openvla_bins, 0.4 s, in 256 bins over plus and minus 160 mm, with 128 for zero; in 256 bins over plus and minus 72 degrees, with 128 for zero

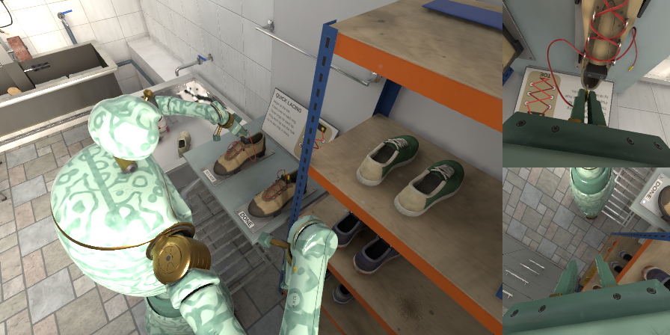R 88 274 673, -15 65 75, 14 -74 66, 34. L -33 -161 1214, 53 25 81, -55 -62 56, 7. Base. Camera 974, -2 -67 -74

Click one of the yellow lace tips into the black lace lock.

128 128 128 128 128 128 79 127 132 134 128 127 126 0 128 128 128
